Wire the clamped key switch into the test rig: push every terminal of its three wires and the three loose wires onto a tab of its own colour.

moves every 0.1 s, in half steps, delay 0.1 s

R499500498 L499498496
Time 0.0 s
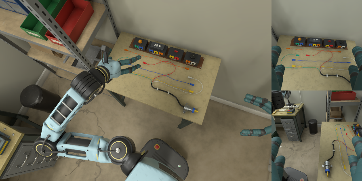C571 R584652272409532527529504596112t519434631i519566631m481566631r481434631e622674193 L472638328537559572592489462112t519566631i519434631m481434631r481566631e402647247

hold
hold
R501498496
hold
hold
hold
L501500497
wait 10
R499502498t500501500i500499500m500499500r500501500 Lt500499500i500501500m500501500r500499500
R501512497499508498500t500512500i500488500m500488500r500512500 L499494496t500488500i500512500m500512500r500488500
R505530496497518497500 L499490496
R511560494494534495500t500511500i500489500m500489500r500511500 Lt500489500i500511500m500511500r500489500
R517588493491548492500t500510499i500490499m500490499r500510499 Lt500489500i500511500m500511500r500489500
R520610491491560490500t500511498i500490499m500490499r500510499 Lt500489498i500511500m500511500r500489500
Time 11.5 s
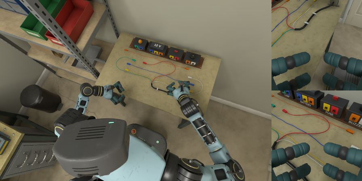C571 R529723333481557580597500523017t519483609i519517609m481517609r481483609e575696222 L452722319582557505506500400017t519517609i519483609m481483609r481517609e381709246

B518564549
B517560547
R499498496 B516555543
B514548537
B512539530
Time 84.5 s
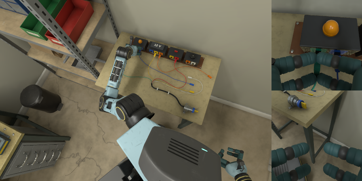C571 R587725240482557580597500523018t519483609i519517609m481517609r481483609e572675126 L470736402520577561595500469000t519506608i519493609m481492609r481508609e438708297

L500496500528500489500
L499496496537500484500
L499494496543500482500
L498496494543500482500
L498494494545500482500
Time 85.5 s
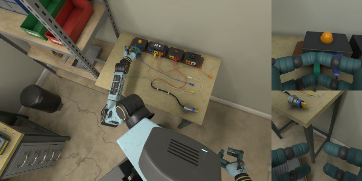C571 R587725240482557580597500523018t519483609i519517609m481517609r481483609e572675126 L470733402531536588595496468000t519506608i519493609m481492608r481508608e440711279

L513500529502500499500t500497498i500506496m500506497r500494497
L514500531i500504498m500504498r500496499
L513502529t500498499r500497499
Lt500498499m500503499
L509502522
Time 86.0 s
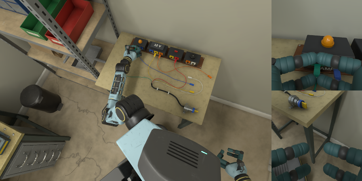C571 R587725239482557580597500523018t519483609i519517609m481517609r481483609e572675126 L471733404531534589595496468000t519506608i519494609m481492607r481508606e441712281

L504502511
L499502498
L498502492
L496502489r500497501
Lt500499500i500502499m500502501r500499501
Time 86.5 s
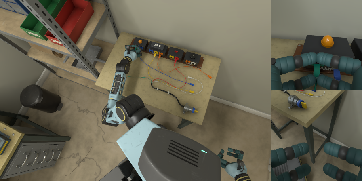C571 R587725240482557580597500522018t519483609i519517609m481517609r481483609e572675126 L471733404531534589595496468000t519506608i519494609m481491607r481508607e441712280

Lm500502500
Lt500497498i500504497m500504497r500497498
L499500498i500505496m500505496r500496497
Lt500496497m500506496r500495497
Li500506496
Lt500498498i500504496m500505496r500496497
L500500500t500503500i500498499m500500498r500501499
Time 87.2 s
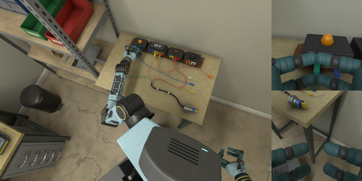C571 R587725240482557580597500523018t519483609i519517609m481517609r481483609e572675126 L471733403531533589595496468000t519505608i519494608m481492609r481508608e441712279

Lt500509500i500491500m500493499r500507500
Lt500511501i500489501m500491500r500509501
L499496496496502501500i500491501r500509501
L497490490492502507500r500505501
L494480481481508512500
L492470469469516520500
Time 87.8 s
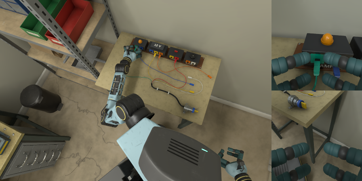C571 R587725240482557580597500523018t519483609i519517609m481517609r481483609e572675126 L471733402532535588594497467017t519517609i519484609m481484609r481516609e440712279

L503464455463528522500
L524468444465538522500
L557478434472546517500
L588488428481550514500
L610496423490552509500e471470513
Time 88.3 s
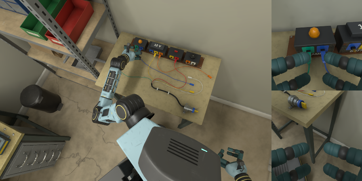C571 R587725240482557580597500523018t519483609i519517609m481517609r481483609e572675126 L473728393540558571587501450018t519517609i519483609m481483609r481517609e430704281

L622500422494554506500
L624502421495554506500
L627502422497554505500
L627502422497554505500
L628502422497554503500
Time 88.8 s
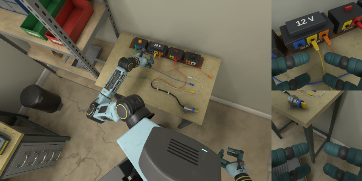C571 R587725240482557580597500523018t519483609i519517609m481517609r481483609e572675126 L497728377558564550563503423018t519517609i519483609m481483609r481517609e426699285

L628502422495554504500
L628500422497554503500
L627500422497554505500e521492586
L627500422497554505500
L627500424497552505500
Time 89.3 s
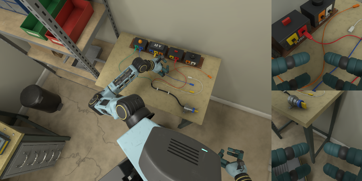C571 R587725240482557580597500523018t519483609i519517609m481517609r481483609e572675126 L524728361570567525531503405018t519517609i519483609m481483609r481517609e428699297

L627502424497552505500
L623504426497552505500
L618506427497554505500
L603516434497552505500
L586530446497550503500
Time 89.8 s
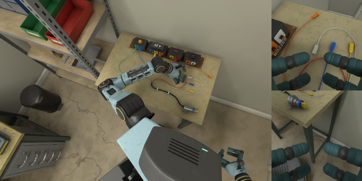C571 R587725240482557580597500522018t519483609i519517609m481517609r481483609e572675126 L550729345571570498495502400018t519517609i519483609m481483609r481517609e440699317

L562536457497544503500
L539534471497534503500
L522524483498522501500
L510514491
hold
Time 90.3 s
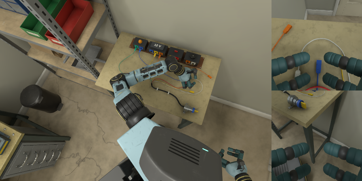C571 R587726240482557580597500523018t519483609i519517609m481517609r481483609e572675126 L562736336565572477467500406018t519517609i519483609m481483609r481517609e454702324

hold
hold
L499506498
L499516496
L498528494
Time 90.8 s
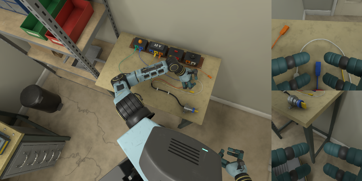C571 R587726240481557580597500523018t519483609i519517609m481517609r481483609e572675126 L563737336565572476465500406018t519517609i519483609m481483609r481517609e455702324

L498536494
L499532496
L499524498
hold
L497506499
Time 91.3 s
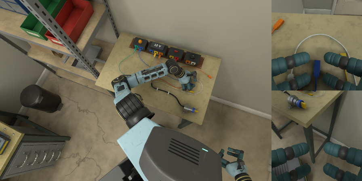C571 R587726240481557580597500523018t519483609i519517609m481517609r481483609e572675126 L563743335565572476465500406018t519517609i519483609m481483609r481517609e455704322

hold
hold
L496504501500502500500t500495500i500505500m500504501r500496501
L496502501
Lt500495500i500505500m500504501r500496501
L498502501500500500500t500495500i500505500m500505500r500495500
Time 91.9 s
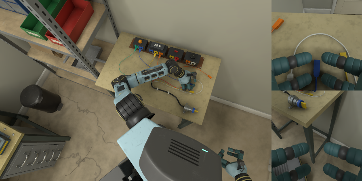C571 R587725240482557580597500523018t519483609i519517609m481517609r481483609e572675126 L563743335565572476465500406010t519513609i519487609m481485609r481514609e455704322

Lt500495500i500505500m500505500r500495500
Lt500495500i500505500m500505500r500495500
L497502499t500495500i500505500m500505501r500495501
Lt500496500i500505500m500504501r500496501
Lm500504501r500496501
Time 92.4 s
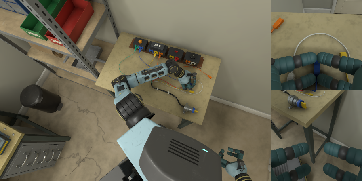C571 R587725240481557580597500523018t519483609i519517609m481517609r481483609e572675126 L563743335565572476465500406000t519506610i519493609m481492609r481508609e455704322

Lt500499499i500501499m500501499r500499499
L498498501t500498498i500502497m500502498r500498498
L496490501500496500500
L488470508500484500500
L475450514500472500500
L453444525499456498500
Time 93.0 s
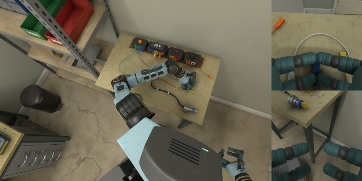C571 R588726240481557580597500523018t519483609i519517609m481517609r481483609e572675126 L562741336565572477467500405000t519506609i519493609m481492609r481507609e454703322

L433448540499442498500
L410466554500434500500m500503498e413480450
L394480563500430500500t500493494i500511491m500511491r500489491
L383492568500430500500t500488488i500519482m500519482r500481482
L378498572502428499500t500485485i500522476m500522475r500478475
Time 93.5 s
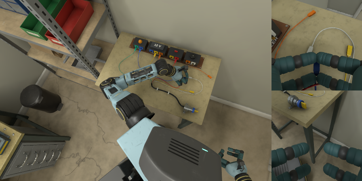C571 R587725240481557580597500523018t519483609i519517609m481517609r481483609e572675126 L548733345569572503505499400000t519505609i519493608m481492609r481507609e439699316

L377500574503428501500i500521478
L377502574501428502500t500486487
L377502574501428502500
L377502574501428502500
L377502574501426502500e504522432
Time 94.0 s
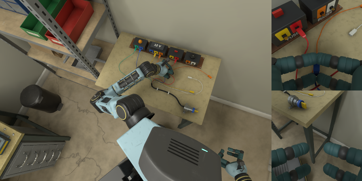C571 R587725240481557580597500523018t519483609i519517609m481517609r481483609e572675126 L524732361560572536552499415000t519504607i519495607m481492609r481507609e429700297

L379502574501428502500e512524446
L387506573501430502500e522526462
L401510571501436502500e529528478
L427516567501450502500
L452520559501464502500
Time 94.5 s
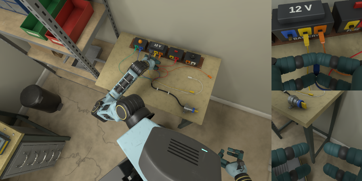C571 R587725240482557580597500523018t519483609i519517609m481517609r481483609e572675126 L500732376536572560586499449000t519504607i519495607m481492609r481507609e431704286

L475518546500478500500
L490512535500488500500t500487487i500519478
L501506525t500490490i500516483m500520480r500480480
L507502523t500493492i500512487m500517484r500483484
L509500520t500496495i500508492m500513489r500487489
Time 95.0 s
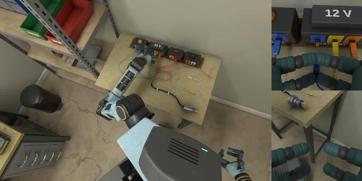C571 R587725240482557580597500523018t519483609i519517609m481517609r481483609e572675126 L494735386525572565593499464000t519504607i519495607m481492609r481507609e436708289

L507500517t500499498i500504496m500509493r500491493
L503500510t500502501i500498500m500505497r500496497
Lt500503501i500496501m500503498r500498498
hold
hold
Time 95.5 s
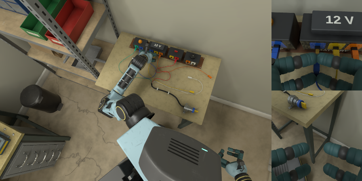C571 R587725240482557580597500523018t519483609i519517609m481517609r481483609e572675126 L495736389525572565593500464000t519507608i519493607m481492609r481507609e437708292

Lt500494495i500509493m500511491r500489491
Lt500488490i500517484m500519482r500481482
L501500502t500485486i500520478m500522475r500478475
L504498505t500490492i500514486m500520480r500480480
L504498507t500494495i500510491m500517484r500483484
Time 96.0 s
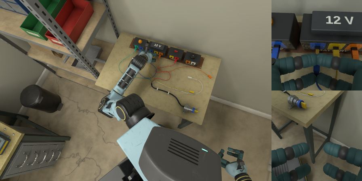C571 R587725240482557580597500523018t519483609i519517609m481517609r481483609e572675126 L495736389525572565593500464000t519505605i519495605m481492609r481507609e437708293

L504498507t500497498i500506495m500513489r500487489
L502500508t500501500i500501499m500509493r500491493
L503500510t500503502i500497502m500505497r500495497
L503500510t500504502i500495502m500502498r500498498
Lt500503502i500496502
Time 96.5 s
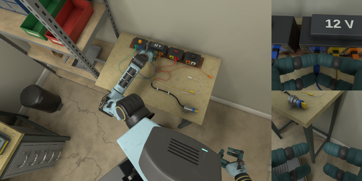C571 R587725240482557580597500523018t519483609i519517609m481517609r481483609e572675126 L496735391525572565593500464000t519507606i519494605m481492609r481508609e438709294

L501498502508500498500t500498499i500502498m500507495r500493495
L500498500518500492500t500491493i500513490m500515487r500485487
L499496498530500488500t500485487i500520480m500522477r500479477e498508448
L499494496536500487500m500522476r500478476
L499494496539500485500t500491493i500513488m500520480r500480480
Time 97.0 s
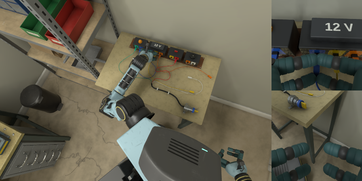C571 R587725240482557580597500523018t519483609i519517609m481517609r481483609e572675126 L496735392527566570593499464000t519505605i519496604m481492609r481507609e439710291

L497494497539500484500t500495496i500508493m500517485r500483485
L497494497539500484500t500498498i500504497m500513489r500487489
L496494495539500484500t500501500i500500499m500509493r500491493
L499496498534500487500t500503502i500496503m500505497r500496497
L504498505t500504503i500494504m500503498r500498499
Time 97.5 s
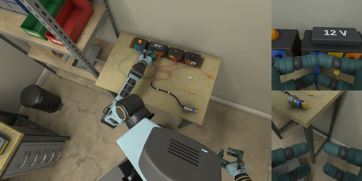C571 R587725240482557580597500523018t519483609i519517609m481517609r481483609e572675126 L496733391533541585593499464000t519506605i519495604m481492609r481507609e441712278

L507500517
L511502528t500498499i500502499m500507495r500493496
L512502530t500490492i500513489m500515487r500485487
L512500530t500485486i500520479m500521478r500478478
Lt500487489i500518482m500522478r500478478
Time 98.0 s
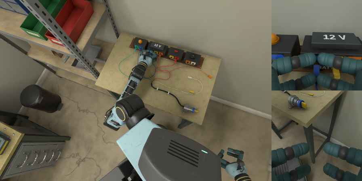C571 R587725239482557580597500523018t519483609i519517609m481517609r481483609e572675126 L497733393534533588593499464000t519507606i519493605m481492608r481508608e445714276

Lt500492493i500512489m500520482r500480482
L505504515t500495497i500508494m500517487r500483487
L501504504t500498499i500504497m500513491r500487491
L496504495t500501501i500499500m500509495r500491495
L494504489t500504502i500496502m500505498r500495498
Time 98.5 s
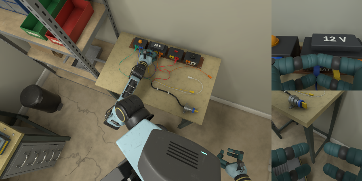C571 R587725239482557580597500523018t519483609i519517609m481517609r481483609e572674126 L497732394534533588593499464000t519506605i519495604m481492608r481508608e445714278

L494504489t500505503i500494504m500503500r500498500
Li500495503m500503499r500498499
L498502492t500495497i500506496m500512491r500489492
Lt500487490i500517485m500519482r500482482
Lt500484486i500521479m500523474r500478475
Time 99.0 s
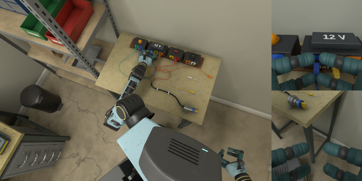C571 R587725240482557580597500523018t519483609i519517609m481517609r481483609e572675126 L497733392534532588593499464003t519510608i519490606m481492610r481507609e444714275

Lt500490491i500515486m500522476r500479477
Lt500493493i500511490m500520479r500481480
L499500498t500498497i500505495m500515485r500486486
L500500500t500509502i500492502m500502494r500499495
Lt500517505i500482506m500493499r500509500
L497500499t500517505i500481506m500491500r500511500
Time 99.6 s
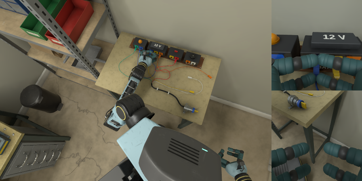C571 R587725240482557580597500523018t519483609i519517609m481517609r481483609e572675126 L497733393534532588593499464000t519509605i519493603m481491609r481507608e445714275

L496494493494500502500t500510503i500487505m500490502r500511502e481492506
L494488487487502506500t500502501i500495502m500495501r500505501e464482513
L491478478474510512500t500498500i500500501e432458532
L491470465464518518500i500502500
L505468450462532520500t500498500
